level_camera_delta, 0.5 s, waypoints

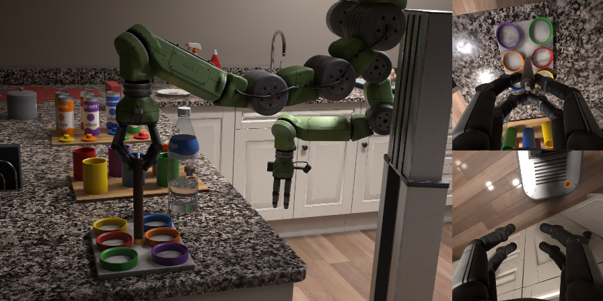R 206 662 1807, 0 100 0, -16 0 -99, 40, tips 18 -28 147, 18 28 146, -18 28 146, -18 -28 146. L -182 362 1207, 0 100 0, -99 0 -14, 16, tips 18 16 145, 18 -16 146, -18 -5 143, -18 5 142. Base. Camera 1471, 1 26 96, 100 -3 0

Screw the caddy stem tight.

R499500500500500500501t500500500i500500500m500500500r500500500 L506500500500542500485t500486494i501522490m500512494r500488494 B500500500
